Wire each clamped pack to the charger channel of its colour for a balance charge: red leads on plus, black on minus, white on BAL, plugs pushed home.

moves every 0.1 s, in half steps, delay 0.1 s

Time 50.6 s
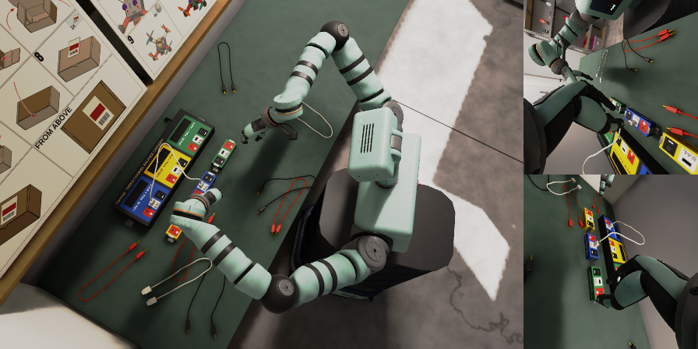C568 R517799402497600508404500471013t512521605i513557605m505536562e578752470 L487790349477594525421497439010t512477604i513445605m505463562e533756281

L546472499482530490500
L546472499482528490500
L546474499482526488500
L540476499484524490500
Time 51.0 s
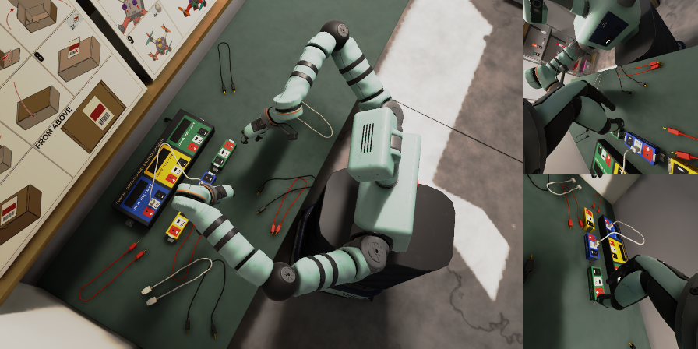C568 R517799402497600508404500471013t512521605i513557605m505536562e578752470 L496785348489598517410497456010t512477604i513445605m505463562e533752286

L534482499486520492500
L528486501490516494500
L522488501492512494500
L514492500
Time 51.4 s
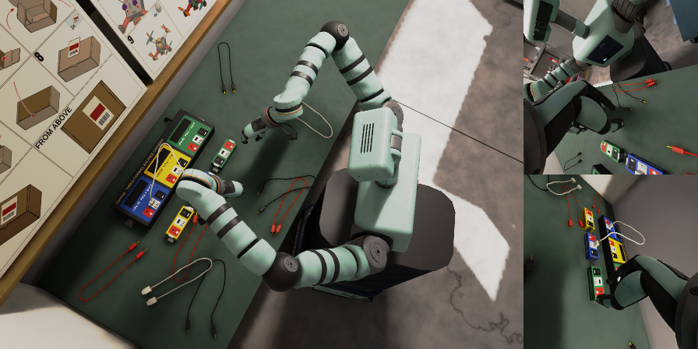C568 R517799402497600508404500471013t512521605i513557605m505536562e578752470 L502782348496599510405499469010t512477604i513445605m505463562e534748291

hold
hold
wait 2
L504498498500502500500
L504500498
